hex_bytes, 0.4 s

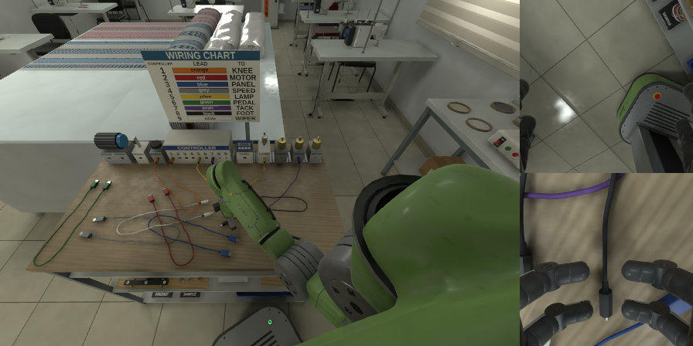R -103 692 359, 0 100 0, 52 0 -86, 23, tips 18 -20 131, 18 20 130, -18 20 130, -18 -19 130. L -565 684 -95, 0 100 0, 61 0 79, 126, tips 18 74 147, 18 -74 147, -18 -74 147, -18 74 147. Base. Head -30 50. Camera 710, 0 76 65, 100 0 0

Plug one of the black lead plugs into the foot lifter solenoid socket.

7FA7FB8EF8007FC811D11800800800800800800800800800800800800800800800800800800000800800800800800800800800800800800800800800800800800
